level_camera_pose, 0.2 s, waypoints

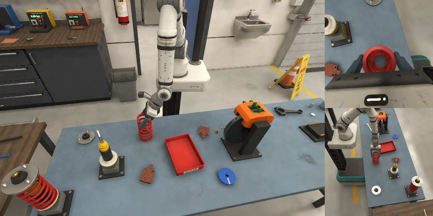R -105 641 618, -54 84 -1, -1 0 100, 81. Base. Camera 1528, 0 67 74, 100 -1 0
R474660404446584499499500600081 B500500500

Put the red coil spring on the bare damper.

R473653404446584499498500600066
